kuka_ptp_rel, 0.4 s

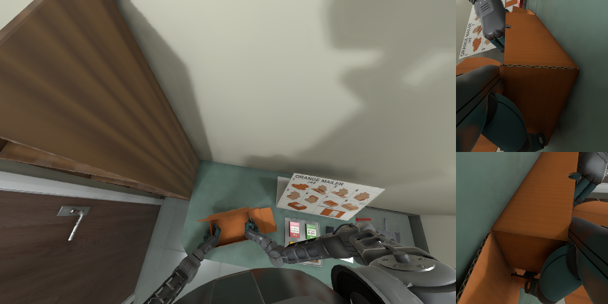R joints 0 35 -101 76 -90 -56 64, 137 -124 848, 79 -13 -60, 16 99 -1, 0, tips 10 37 123, 17 47 124, 6 45 62, -11 43 55. L joints -28 29 -49 77 17 27 -72, 144 94 850, 74 -9 -66, 1 99 -13, 19, tips 16 -29 124, 21 -62 124, 4 -64 124, -12 -62 121. Torso joints 671. Base. Head -12 69. Camera 215 -12 1809, 35 -8 -93, -21 -98 0

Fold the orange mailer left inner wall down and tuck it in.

R: PTP_REL {A1 0.00, A2 -0.06, A3 -0.02, A4 -0.16, A5 -0.04, A6 -0.01, A7 0.11}
R: GRIP(0.1)
L: PTP_REL {A1 -2.61, A2 0.70, A3 3.94, A4 9.48, A5 4.46, A6 -19.10, A7 2.03}
L: GRIP(19.5)
L: SET_index({index_x 0.0, index_y 1.1, index_z -0.7})
